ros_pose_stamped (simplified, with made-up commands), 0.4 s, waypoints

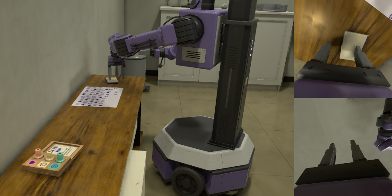R 533 -257 144, 89 45 0, -45 89 0, 44. L 559 -15 30, 0 0 -100, 75 66 0, 68. Base. Camera -344 1401 502, 42 -84 -34, -89 -45 3
right_pose: {position: {x: 0.5333, y: -0.2575, z: 0.1435}, orientation: {x: -0.166, y: 0.687, z: 0.163, w: 0.688}}
right_gripper: {position: 0.0437}
left_pose: {position: {x: 0.5593, y: -0.0148, z: 0.0303}, orientation: {x: 0.412, y: 0.911, z: -0.002, w: 0.001}}
left_gripper: {position: 0.0682}
base: {forward: 0.0000, left: 0.0000, turn_left: 0.000}

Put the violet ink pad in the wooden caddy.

right_pose: {position: {x: 0.5331, y: -0.2573, z: 0.1439}, orientation: {x: -0.166, y: 0.687, z: 0.163, w: 0.688}}
left_pose: {position: {x: 0.5797, y: 0.0025, z: 0.0279}, orientation: {x: 0.411, y: 0.911, z: -0.001, w: 0.000}}
left_gripper: {position: 0.0922}
